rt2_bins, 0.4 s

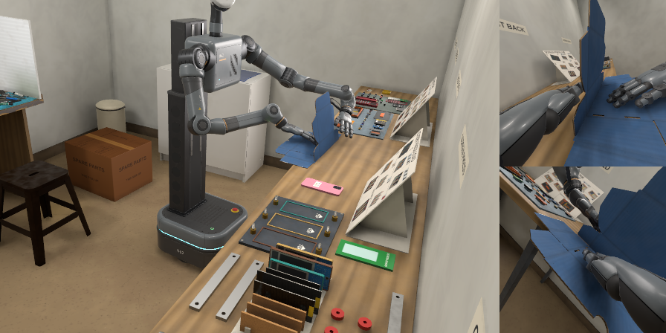R 523 39 787, 23 6 -97, 92 31 23, 28, tips 58 103 74, 33 142 97, 6 153 101, -22 143 99. L 653 180 839, -19 -47 -86, -60 75 -28, 30, tips 60 -102 73, 33 -144 96, 6 -153 101, -22 -144 97. Base. Camera 1230 -1762 1574, -43 80 -43, 86 50 7

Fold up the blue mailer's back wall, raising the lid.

0 128 128 128 128 128 128 220 128 128 128 128 129 127 128 127 128 128 129 127 101 130 136 154 136 118 171 129 128 128 128 129 129 128 128 128 128 128 128 128 128 128
